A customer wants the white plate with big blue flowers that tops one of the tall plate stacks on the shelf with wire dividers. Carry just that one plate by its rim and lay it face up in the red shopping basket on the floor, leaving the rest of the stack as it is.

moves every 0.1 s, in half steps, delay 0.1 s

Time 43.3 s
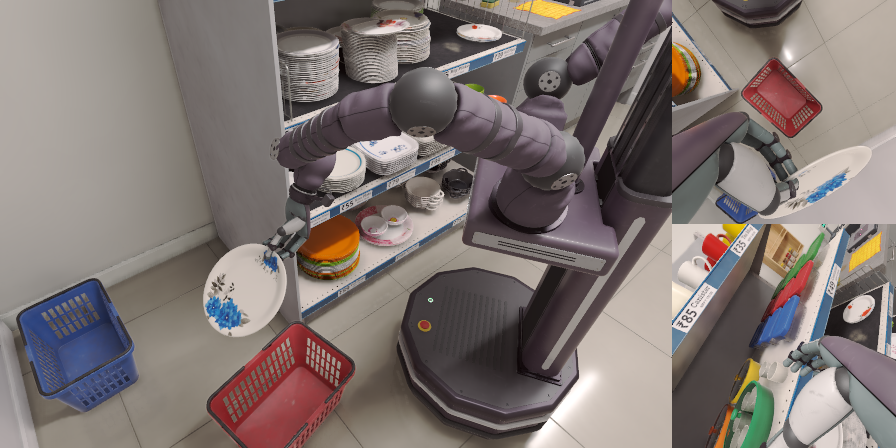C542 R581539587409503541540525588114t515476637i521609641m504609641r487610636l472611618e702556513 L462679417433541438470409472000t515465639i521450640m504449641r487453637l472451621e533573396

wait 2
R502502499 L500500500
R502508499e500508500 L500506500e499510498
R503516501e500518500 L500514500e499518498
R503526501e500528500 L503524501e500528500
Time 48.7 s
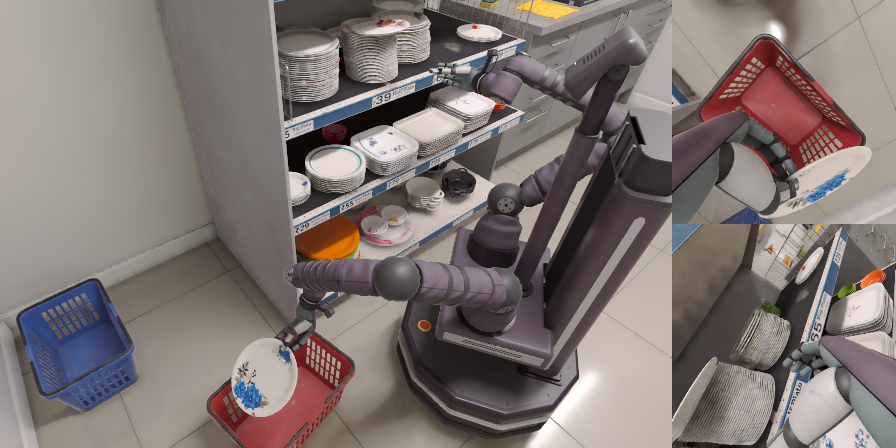C542 R581639587409503541540525588114t515476637i521609641m504609641r487610636l472611618e702656513 L463779417433541438470409472000t516465639i521450640m504449641r487453637l472451621e533674396

hold
hold
R502508499e499508498 L500506500e501508502
R502524499e499524498 L500522500e501524502
R502542499e499542498 L500540500e499542503
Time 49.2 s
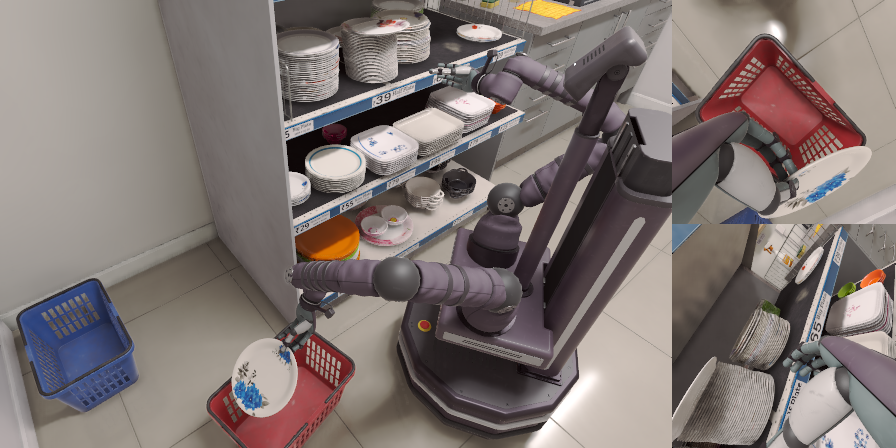C542 R581640587409503541540525588114t515476637i521609641m504609641r487610636l472611618e702657512 L463780417433541438470409472000t516465639i521450640m504449641r487453637l472451621e533675396

R502556499e500554500 L500554500e499556503
R502560499e500558500 L500558500e498560501
R502554499e500558500 L500554500e500556500
R502538499e498542501 L500536500e502542499
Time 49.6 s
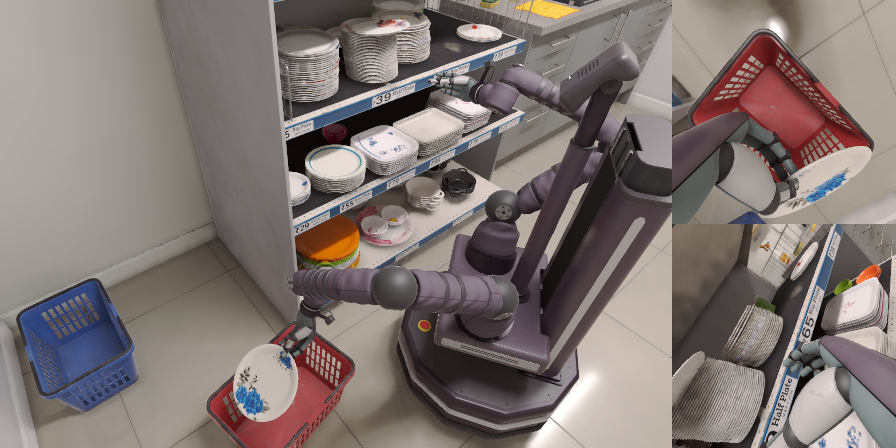C542 R581648587409503541540525588114t515476637i521609641m504609641r487610636l472611618e702664512 L462788417433541438470409472000t516465639i521450640m504449641r487453637l472451621e533681396

Le503522501
hold
hold
L503500501
